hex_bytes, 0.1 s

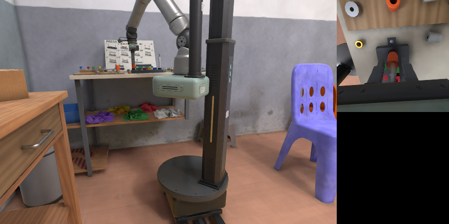R -258 -6 1415, -1 100 0, -23 0 97, 35. Base. Camera 876, 0 26 97, 100 1 0

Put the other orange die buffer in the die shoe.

8018007D5800800800ADA800800800
